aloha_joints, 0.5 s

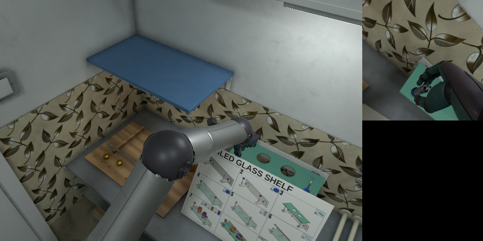R joints 13 43 9 75 5 26 -19, 716 -46 1041, 0 0 -100, 99 10 0, 19, tips 15 29 124, 24 63 125, 6 63 125, -10 43 56, -22 41 52. Torso joints 743. Base. Camera 24 -288 1834, 59 44 -68, 60 -80 0
[0.235, 0.754, 0.164, 1.312, 0.092, 0.452, -0.325, 0.20, 0.015, 0.029, 0.124, 0.024, 0.063, 0.125, 0.006, 0.063, 0.125, -0.010, 0.043, 0.056, -0.022, 0.041, 0.052, 0.743, 0.000, 0.000, 0.000]

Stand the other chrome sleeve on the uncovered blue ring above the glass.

[0.235, 0.754, 0.163, 1.312, 0.092, 0.452, -0.325, 0.30, 0.015, 0.025, 0.124, 0.024, 0.068, 0.125, 0.006, 0.068, 0.125, -0.010, 0.040, 0.065, -0.021, 0.039, 0.059, 0.743, 0.000, 0.000, 0.000]
